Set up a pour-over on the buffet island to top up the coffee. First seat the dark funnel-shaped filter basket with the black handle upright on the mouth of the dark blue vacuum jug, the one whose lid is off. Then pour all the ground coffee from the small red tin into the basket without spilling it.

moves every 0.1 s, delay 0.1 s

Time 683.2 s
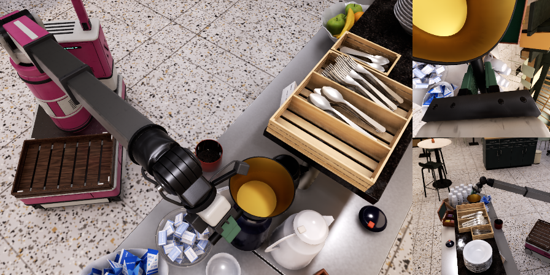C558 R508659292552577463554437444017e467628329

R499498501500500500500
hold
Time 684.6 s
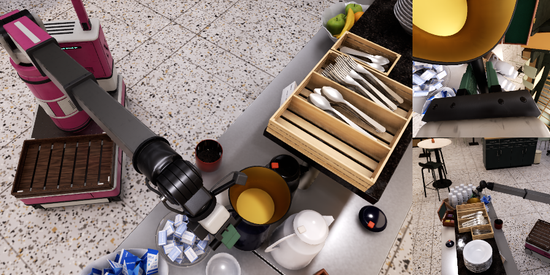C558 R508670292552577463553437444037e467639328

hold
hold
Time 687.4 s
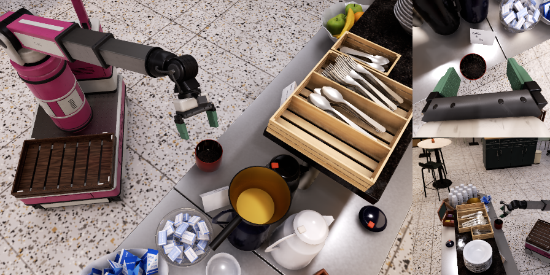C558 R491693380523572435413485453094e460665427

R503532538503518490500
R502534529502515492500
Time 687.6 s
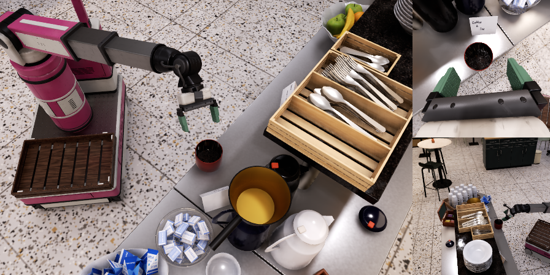C558 R492698387520572433407492463094e461668432

R501530514501509495500
R501523501
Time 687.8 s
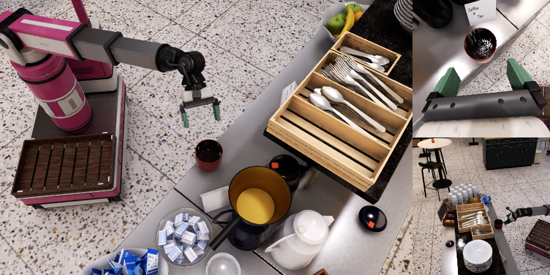C558 R493705394517571432403498474094e463675438

R500512496
R500504498
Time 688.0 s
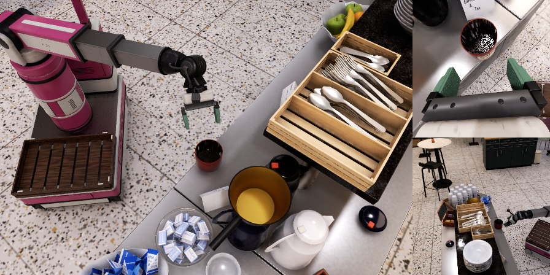C558 R493711394516571432403500477094e463681439

hold
hold
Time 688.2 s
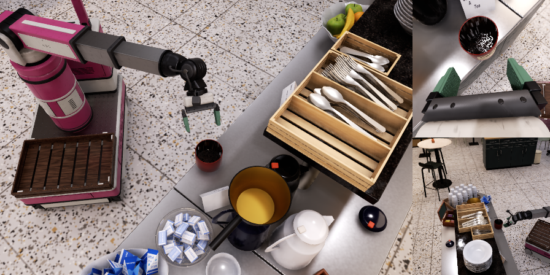C558 R493712394516571432403500477094e463681439

R500506493
R502515485
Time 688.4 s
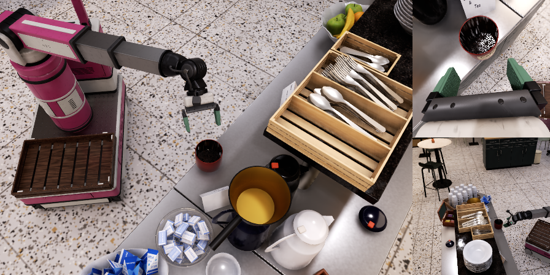C558 R493712394516571432403500477094e463681439

R504522475
R506522470500500499500
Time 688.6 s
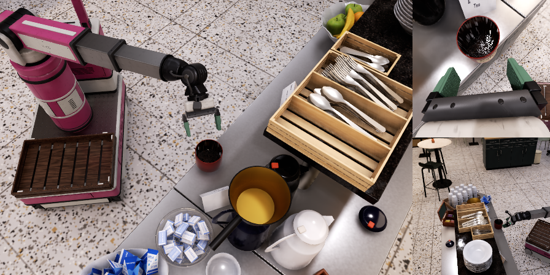C558 R494716390516571432403500477094e464684436

R506514470
R506504474
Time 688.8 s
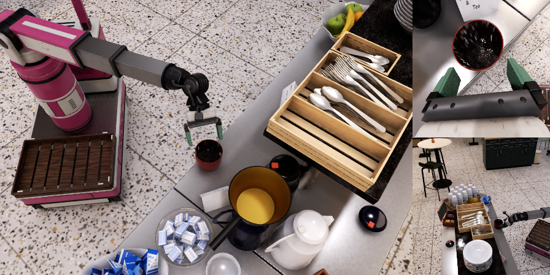C558 R495721384517571432403500477094e465688431

R504499477
R504499478
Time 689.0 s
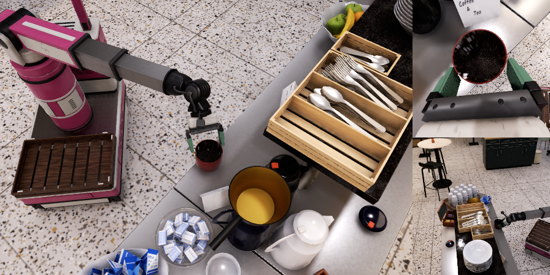C558 R497721378517571432403500477094e467689424

R504499480
R504499482
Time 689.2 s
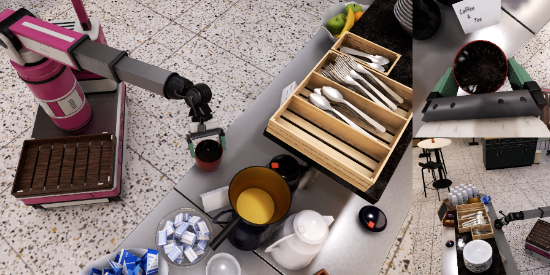C558 R498721373517571432403500477094e469689420

R502498489
hold
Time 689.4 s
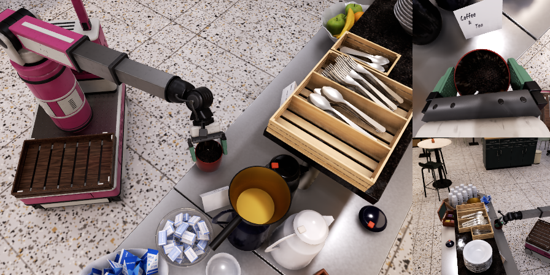C558 R499721371517571432403500477094e469689418

hold
R498499500500500500460
R499499499500500500460
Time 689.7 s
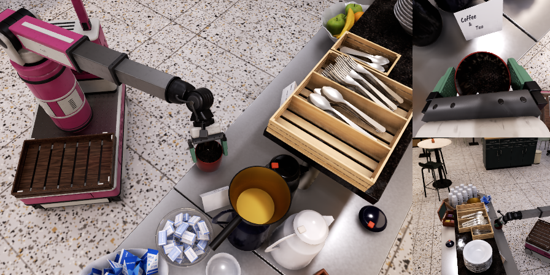C558 R499721371517571432403500477094e469689417

R499499499500500500460
R499498500501500500490
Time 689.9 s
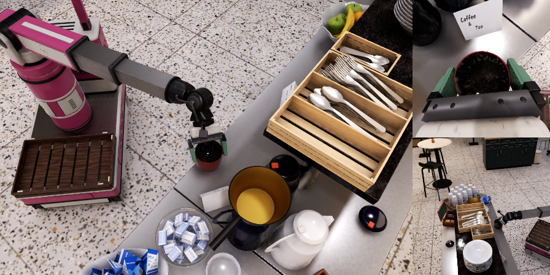C558 R499721371517571432403500477091e469689417

R499498500501500500490
R499499500500500500490
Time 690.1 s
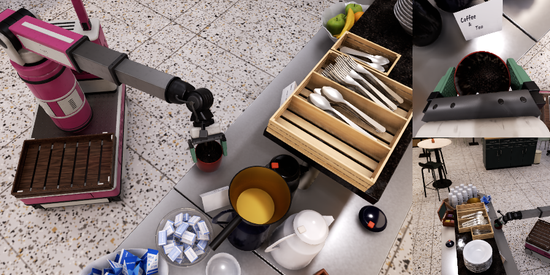C558 R499721371517572432403500477091e469689417

R499499499
hold
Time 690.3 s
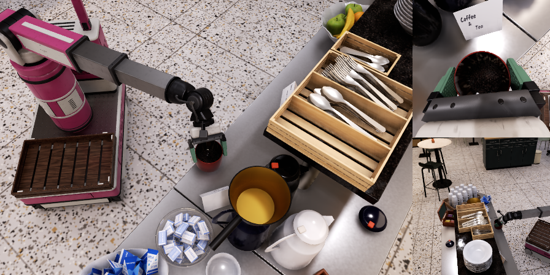C558 R499721371516572432403500477091e469689417

hold
hold
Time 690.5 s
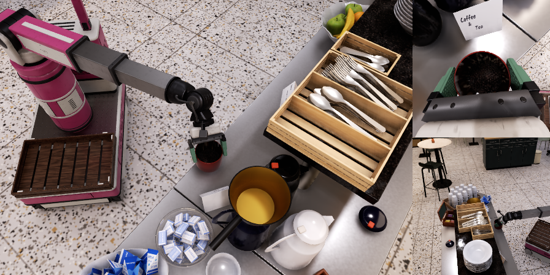C558 R499721371517571432403500477091e469689417

hold
R499487500
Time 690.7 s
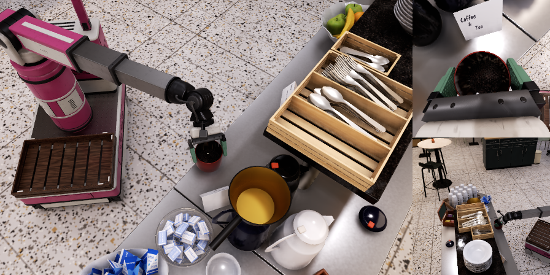C558 R499721371517571432403500477091e469689417

R499475500
R500462496502502499500
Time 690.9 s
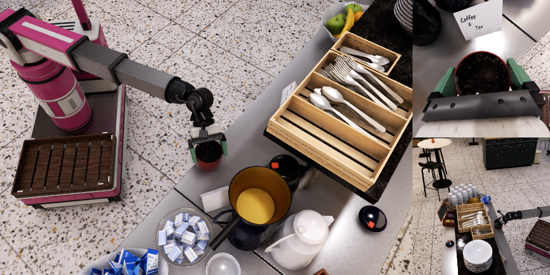C558 R499720371516571432403500477091e469688417

R500453491504504497500
R500450484508508495500
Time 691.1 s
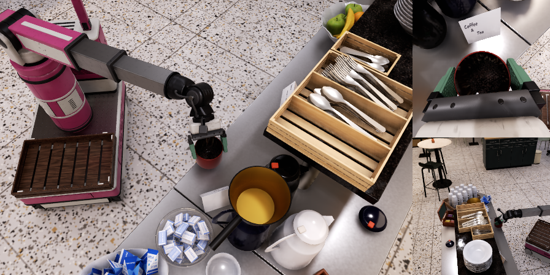C558 R499713370516572433403501477091e470681416

R500451480510510494500
R501455476512512493500
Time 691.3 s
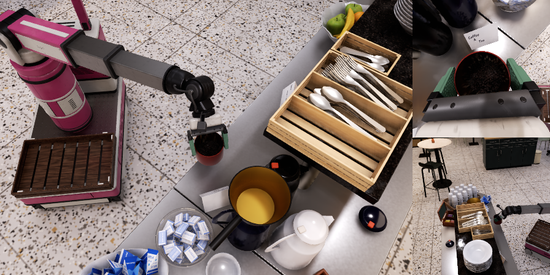C558 R499703367515575436402505483091e470671412

R500457475512512492500
R501457474511512491500
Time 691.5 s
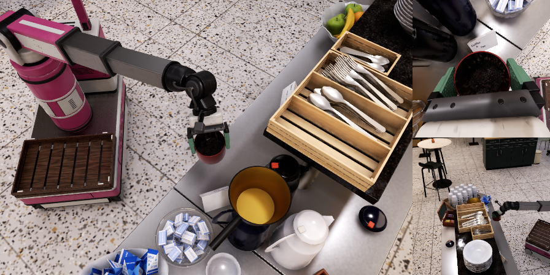C558 R499694363514579441401511492091e472661405

R501455475510512491500
R502453475510512491500
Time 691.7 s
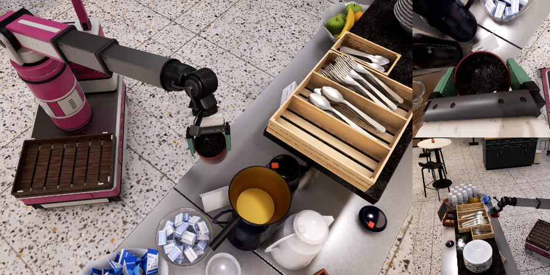C558 R499685358514583446402518501091e473651398

R502451476510511490500
R503451476509511490500
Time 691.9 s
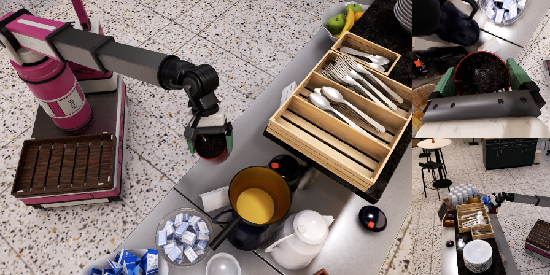C558 R500673351516587453404525514091e473636387

R503450476508511490500
R505451476507510491500
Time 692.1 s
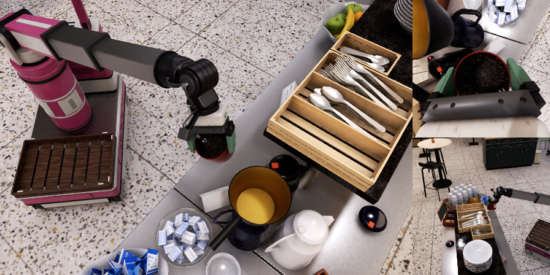C558 R500665348518588456407529521091e473631384

R507451476507510490500
R513455475507511489500
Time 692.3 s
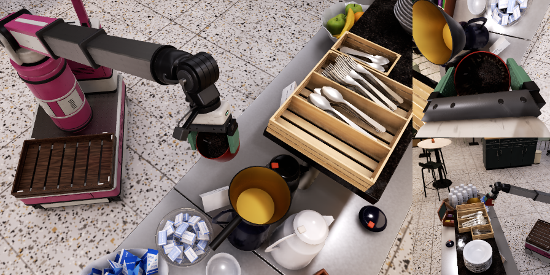C558 R501655343521589459411534529091e473621378

R519461474508512488500
R527472472507512487500
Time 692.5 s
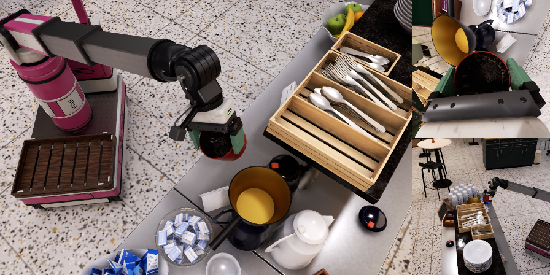C558 R504646338524589462416539538091e475612371

R533483472506512487500
R540495473505511487500
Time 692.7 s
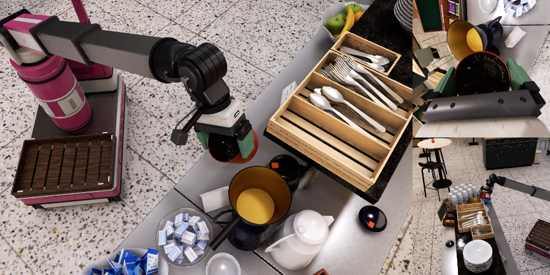C558 R509640332529589465424544547091e478607365

R544504474505511488500
R545509475505511488500
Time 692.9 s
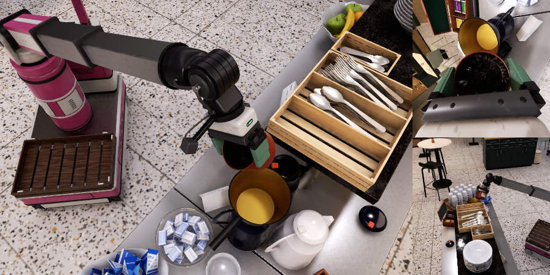C558 R517639326534587465432549555091e483606359

R542509477504510489500
R533507482502507491500
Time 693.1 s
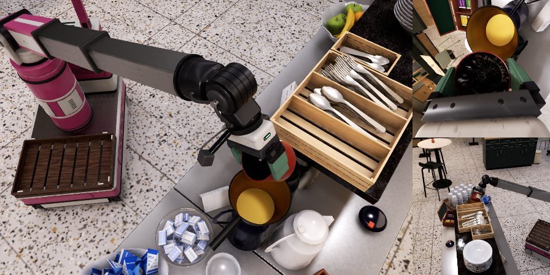C558 R529642320540585465443552564091e494610351

R523506487501505493500
R511502493
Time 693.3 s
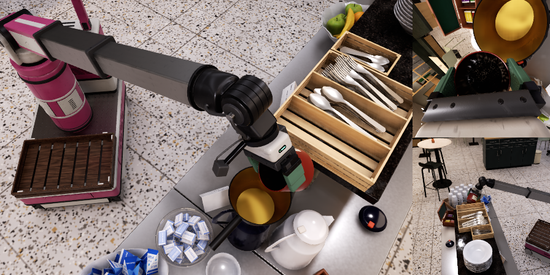C558 R535643317542584465448554566091e497611350

hold
hold
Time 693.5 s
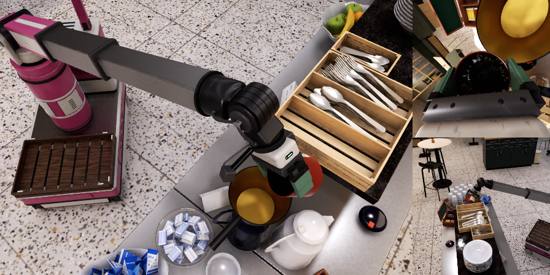C558 R538644315544582464452556568091e499612348

hold
hold
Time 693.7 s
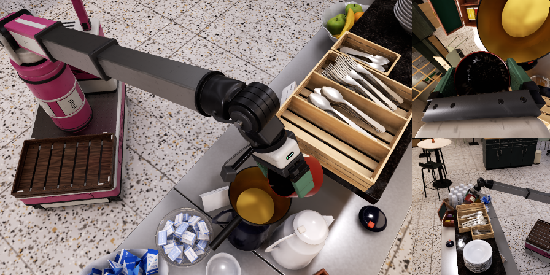C558 R538644315544582464452556568091e499612348

hold
R498498500501500496500
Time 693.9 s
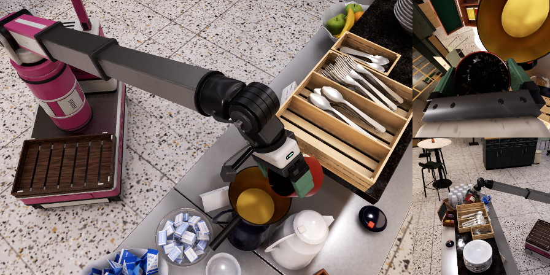C558 R538644315544582464452556568091e499612348

R498499500502500491500
R498500500503500487500
